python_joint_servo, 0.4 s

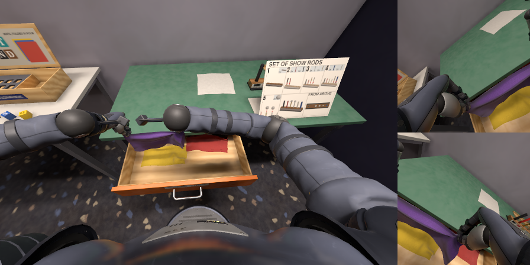R joints 64 9 -76 111 28 -104 83, 469 65 929, 3 3 -100, 100 2 3, 0, tips 15 37 125, 22 48 125, 5 48 126, -13 47 122, -27 49 109. L joints 99 75 -113 132 45 -60 73, 465 278 930, 3 -3 -100, -100 -3 -3, 0, tips 15 -36 126, 21 -49 125, 4 -49 126, -13 -47 121, -27 -49 110. Torso joints 679. Base. Head -3 54. Camera 123 -3 1380, 58 -3 -81, -5 -100 0
right.servo_j([1.110, 0.162, -1.330, 1.933, 0.482, -1.812, 1.452])
right.gripper.move(0.000)
right.move_thumb(0.015, 0.037, 0.125)
right.move_index(0.022, 0.048, 0.125)
right.move_middle(0.005, 0.048, 0.126)
right.move_ring(-0.013, 0.047, 0.122)
right.move_little(-0.027, 0.049, 0.109)
left.servo_j([1.730, 1.307, -1.968, 2.304, 0.784, -1.055, 1.281])
left.gripper.move(0.000)
left.move_thumb(0.015, -0.036, 0.126)
left.move_index(0.021, -0.049, 0.125)
left.move_middle(0.004, -0.049, 0.126)
left.move_ring(-0.013, -0.047, 0.121)
left.move_little(-0.027, -0.049, 0.110)
torso.move(0.679)
base.move(0.000, 0.000, 0.000)
head.move(-0.053, 0.947)

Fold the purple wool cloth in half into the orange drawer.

right.servo_j([1.013, 0.155, -1.412, 2.004, 0.424, -1.842, 1.535])
right.move_thumb(0.018, 0.062, 0.116)
right.move_index(0.019, 0.037, 0.120)
right.move_middle(0.004, 0.041, 0.122)
left.servo_j([1.617, 1.389, -2.024, 2.394, 0.638, -1.029, 1.340])
left.move_thumb(0.018, -0.063, 0.115)
left.move_index(0.020, -0.036, 0.119)
left.move_middle(0.005, -0.041, 0.122)
torso.move(0.677)
